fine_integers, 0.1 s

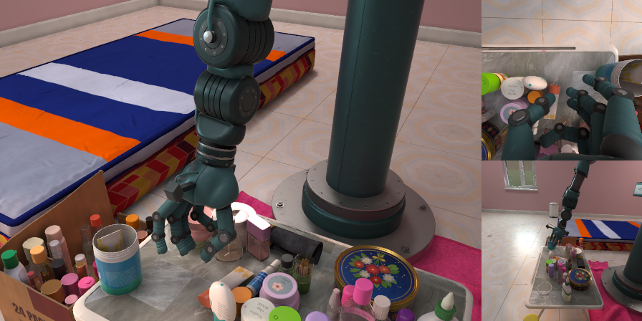R 656 -89 358, 32 -5 -95, 2 -100 6, 18, tips 0 -20 144, 35 41 147, 12 15 146, -12 17 146, -35 -22 98. Camera 1077 234 832, -74 -43 -51, -50 87 0
65628,-8897,35789,30449,415,4999,1778,0,-2032,14447,3454,4085,14674,1152,1481,14638,-1151,1652,14643,-3455,-2157,9774

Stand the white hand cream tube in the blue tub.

65415,-8317,34989,30470,394,5011,1770,0,-2018,14456,3454,4159,14691,1151,1505,14648,-1152,1640,14648,-3454,-2130,9776
